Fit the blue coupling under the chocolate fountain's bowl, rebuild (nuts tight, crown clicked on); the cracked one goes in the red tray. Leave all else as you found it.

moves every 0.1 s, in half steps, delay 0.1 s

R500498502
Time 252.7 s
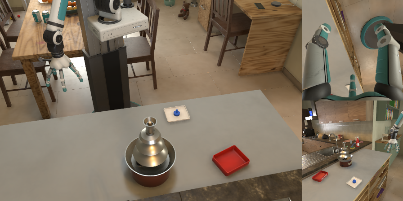C541 R383719543500600500585500553158t500410647i585472647m553573647r447573647l415472647e414578602

B503502500
B510508500
B521515500
R508498499 B531522500
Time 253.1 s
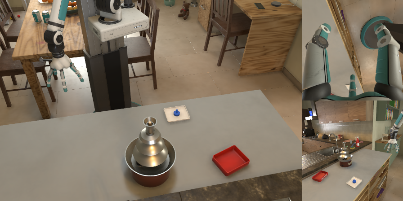C541 R385719543501600500585500552158t500410647i585472647m553573647r447573647l415472647e416578601

B539528500
B545533500
B549536501
B550537501
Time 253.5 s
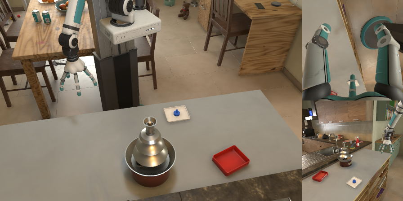C541 R406719534500600500585500553158t500410647i585472647m553573647r447573647l415472647e434578593

B549536500
B547534500
B542530500
B535525500
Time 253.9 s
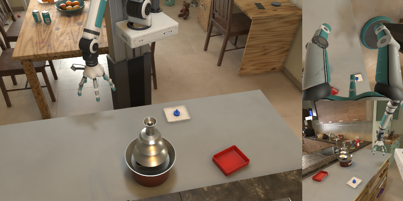C541 R431719524500600500585500553158t500410647i585472647m553573647r447573647l415472647e459578583

B526519500
B516512500
B507505500
hold
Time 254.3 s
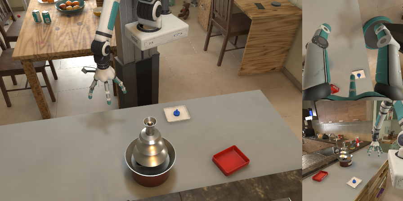C541 R443718519500600500585500553158t500410647i585472647m553573647r447573647l415472647e473578578

hold
hold
hold
hold
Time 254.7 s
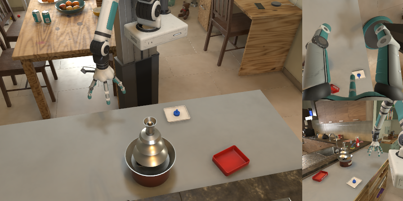C541 R442719519500600500585500553158t500410647i585472647m553573647r447573647l415472647e473578577

hold
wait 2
Ri502500499l498500499
Ri509497496l491497496
Ri513496493l487496493
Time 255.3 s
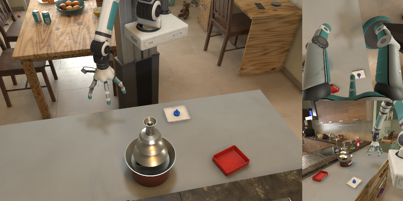C541 R443719519500600500585500553158t500410647i586472646m553573647r447573647l414472646e473578577

Ri517494490l483494490
Ri513496492l487496492
Ri512496491l488496491
Ri510497492l490497492
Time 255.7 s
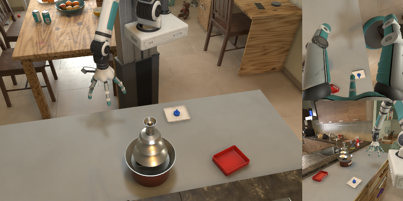C541 R443719519500600500585500553158t500410647i604466637m553573647r447573647l396466637e473578577

Ri508497493l492497493
hold
R506482494500506500500t500503500m498497500r502497500
R513454483500514500500t500507500m496494500r504494500
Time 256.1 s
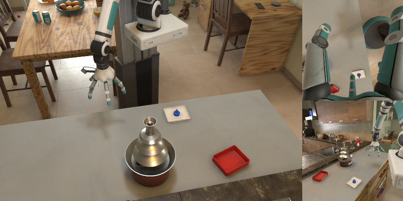C541 R443718519500600500585500552158t500410647i612463630m553573647r447573647l388463630e473578577

R527442462498528500500t500510500m494492500r506492500
R543450441498544500500t500511500m494492500r506492500
R554460426498554500500t500509500m494492500r506492500
R556464422498556498500t500507500m494492500r506492500
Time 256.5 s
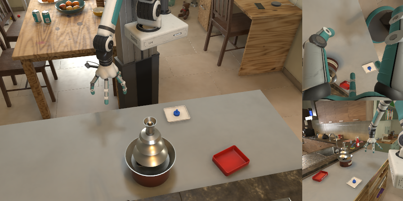C541 R449707508500600499596501529140t500422647i613463629m546563647r454563647l387463629e478576579

R554464422496558498500t500505500m494491500r506491500
R554464424496558498500t500505500m494491500r506491500
R554464424498558498500t500506500m494491500r506491500
R554462424498558498500t500507500m493491500r507491500
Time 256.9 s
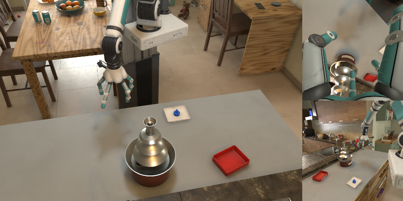C541 R461700491500600498599500485119t500429647i613463629m539553647r461553647l387463629e482578574

R554462424496558498500t500508500m493491500r507491500
R554462424496558496500t500508500m493491500r507491500
R554464424496558496500t500508500m493491500r507491500
R552464424496556496500t500508500m493491500r507491500
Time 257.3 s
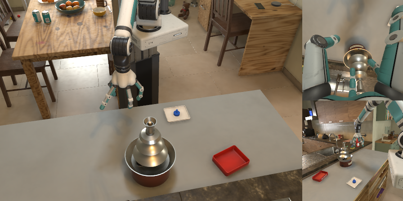C541 R472693475500600496586498449098t500438647i613463629m532544647r468544647l387463629e486582567

R552462424496556496500t500508500m496495500r504495500
R554462424496558496500t500509500m497495500r503495500
R554462424496558496500t500510500m498496500r502496500
R554462426496558496500t500511500
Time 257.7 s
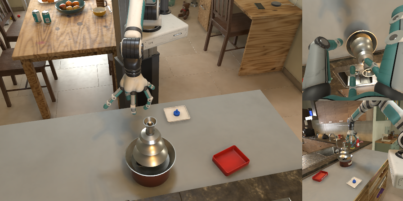C541 R483685458500600494556495418078t500448647i613463629m526536647r474536647l387463629e490589558

R552466426496556496500t500505499i499500501m496495499r504495499l501500501
R552472428496554496500t500516495i495502504m491487495r509487495l504502504
R540492445496542496500t500502500i501500500m500500499r500500499l499500500
R522516470498524498500t500500501m502503501r498504501l499500499
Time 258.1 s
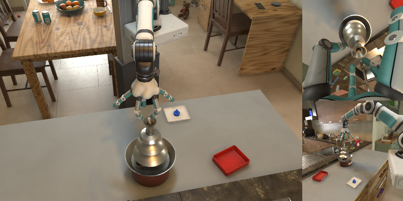C541 R496678439500600492513492401053t500463645i610464631m520527645r480527645l389464631e495602547

R507522491498510498500
R502510500l499500499
R500500502r499501500l497499497
hold
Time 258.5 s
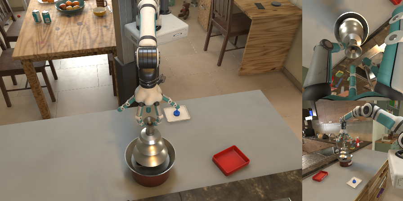C541 R497681436501600491505491401065t500459647i613463629m524532647r476533647l390464632e496607543

R500498502500500500500
hold
R500498504
R502512504
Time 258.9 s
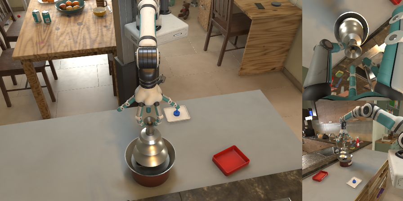C541 R498682436501600491505491401065t500459647i613463629m524532647r476533646l388464630e496607543

R504534502
R506546502
R504540502
R502524504
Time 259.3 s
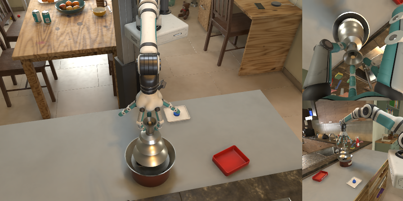C541 R498689436501600491506491401065t500459647i613463629m524532647r476533646l388464630e496609542

R500510504
hold
hold
R500498504t500504500m498497500r502497500l499500499
Rt500507500m496494500r504495500
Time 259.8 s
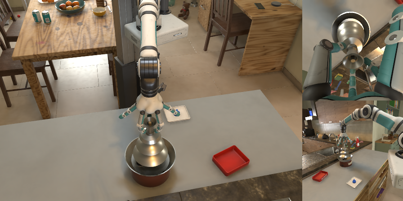C541 R498692436501600491506491401065t500459647i613463629m524532647r476533646l388464630e496609542

Rt500510500m494492500r506492500
Rt500511500m493491500r507491500l498499498
Rt500511500m493490500r507490500
Rt500511500m493490500r507490500
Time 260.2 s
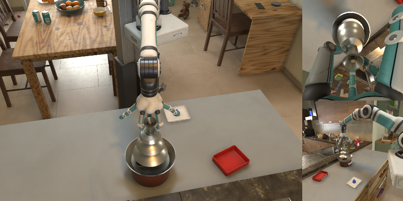C541 R498692436501600491506491401050t500467647i613463629m520527647r480528647l389464631e496609542

Rt500505498i499500501m497496498r502497498
Rt500517490i496501504m490487491r509488492l501500501
Rt500530479i494502505m483477482r515479484l504501504
Rt500535474i494502505m480472477r519474479l507502506
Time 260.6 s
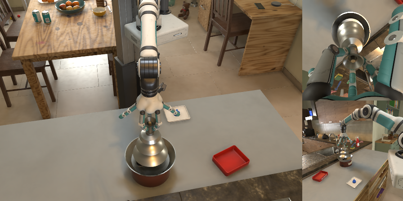C541 R498692436501600491506491401032t500477647i613463629m514519647r486520646l388464630e496609542

Rt500529480i494502505m482476482r516479485l507503506
Rt500528481i494502505m482477482l506502505
Rt500531478i494502505m480474479r517478483l506502505
Rt500534474i494502504m479472476r519475479l506502504
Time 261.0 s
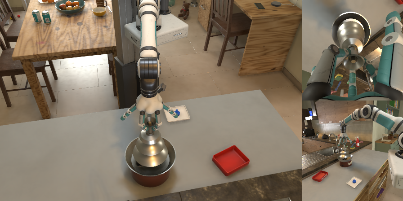C541 R498692436501600492506492401028t500479645i606465635m514518646r487518645l395466636e496609542

Ri495502504l504501503
Rt500533474i496502503
R500494502i496501502l503501502
R500486502i499500500l501500500
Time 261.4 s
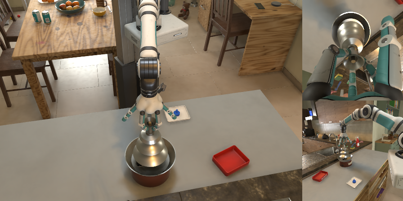C541 R498692436501600492506492401028t500480645i599468640m514518646r487518645l400468640e496609542

R500478502i500500499m478472476
R500476504i497501501m478472475r520476479l501500500
R500484504t500529480i494502503m481475479r518479483l505502503
R500490504t500524485i493502504m484478484r516483487l506502504
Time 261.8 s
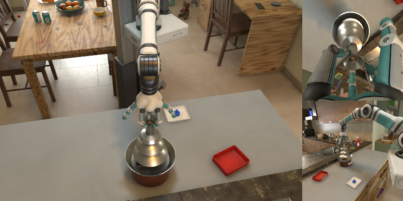C541 R498689436501600491506491401028t500480644i596469641m514519646r487518645l402468641e496608542

Rt500523486i494502503r515484488
Rl502501501
Rt500524485m483479484l500500499
hold
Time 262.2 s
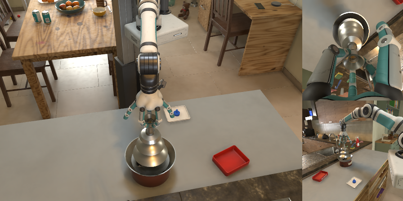C541 R498688436501600491506491401028t500479645i589471645m514518646r487518645l407470644e496608542

Rl501500500
R500496504i501500500l503501502
R500494506
hold
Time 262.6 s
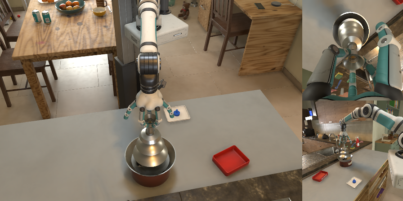C541 R498688436501600491506491401028t500479645i589471645m514518646r487518645l409470644e496608542

hold
Rr515484488l500500499
hold
R500482504
R498454506500502500500l500501500
R479460516500504500500
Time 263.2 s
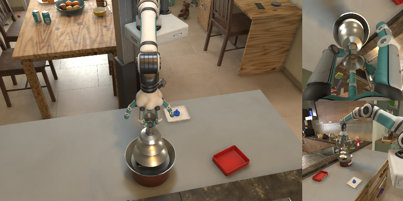C541 R498686436501600492506492401028t500479645i589471645m514518646r487518645l411471645e496607543

R447502534500510500500
R426540544500512500500
R420558548500514500500
R424566546502514500500r515485488l500499500
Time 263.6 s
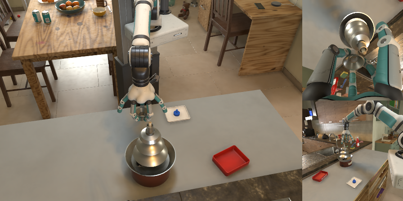C541 R489686442500600491499491400028t500479645i589471645m514518646r487518645l411472645e492601547

R426566546502512498500t500527482m481477481r517482486
R426566546500512500500t500524484m482479483r516485488
R428566546500512500500t501524485
R435568541500512500500
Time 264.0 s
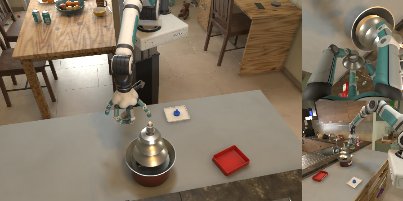C541 R472701452500600492489492401028t500479645i589471645m514518646r487518645l411471645e485598550

R441572535500510500500
R451574532500508500500t501526483m481478482r516483487
R460576529500508500500t501524484m482479483r515485488
R466576523500506500500t501524485
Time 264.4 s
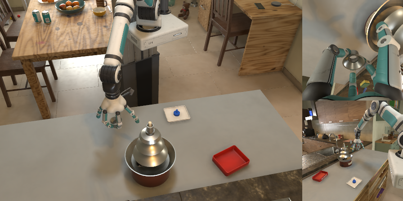C541 R459717460500600492482492402028t500479645i589471645m514519646r488518645l411471645e479600549

R474576518500504500500t501524485
R481574515500504502500
R485572511500504502500
R491570507t501524485
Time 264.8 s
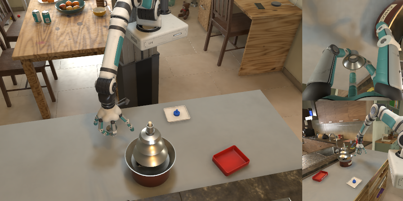C541 R453734464500600493478493403028t500479645i589471645m514519646r488518645l411471645e475608545

R496570506t501524485
R498568506t501524485
R498564504t501524485
R500562504
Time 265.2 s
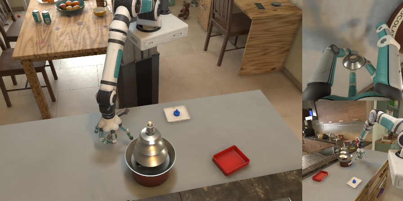C541 R452748465499600493477493403028t500479645i589471645m514519646r488518645l411471645e473617541

R502562502
R502552502
R500536502
R500518504
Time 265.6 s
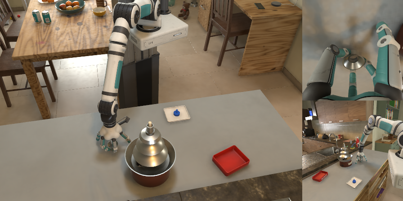C541 R452764465499600493477493403028t500479645i589471645m514519646r488518645l411471645e472627537

hold
hold
R502498502
hold
